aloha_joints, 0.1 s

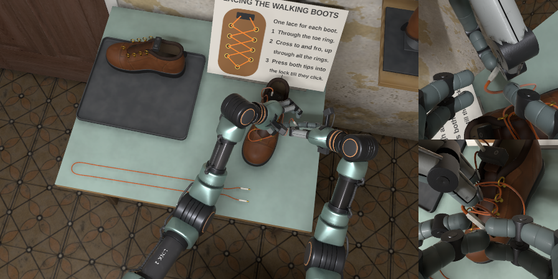R joints 64 -5 66 37 -99 85, 711 -41 944, 33 65 -68, 52 -73 -45, 0, tips 0 -8 129, 12 6 130, -12 4 129. L joints 67 -14 65 26 -95 -11, 721 -16 972, 41 -60 -68, -68 30 -67, 28, tips 0 23 145, 12 -22 147, -12 -22 147. Torso joints 490. Base. Camera 147 57 2144, 35 11 -93, 31 -95 1
[1.169, -0.237, 1.132, 0.450, -1.663, -0.190, 0.22, 0.000, 0.023, 0.145, 0.012, -0.022, 0.147, -0.012, -0.022, 0.147, 1.116, -0.092, 1.156, 0.649, -1.735, 1.486, 0.00, 0.000, -0.008, 0.129, 0.012, 0.006, 0.130, -0.012, 0.004, 0.129, 0.490, 0.000, 0.000, 0.000]

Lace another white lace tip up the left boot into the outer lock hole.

[1.171, -0.240, 1.130, 0.446, -1.658, -0.282, 0.14, 0.000, 0.019, 0.145, 0.012, -0.016, 0.147, -0.012, -0.017, 0.147, 1.116, -0.092, 1.156, 0.649, -1.735, 1.485, 0.00, 0.000, -0.006, 0.128, 0.012, 0.003, 0.128, -0.012, 0.004, 0.128, 0.490, 0.000, 0.000, 0.000]
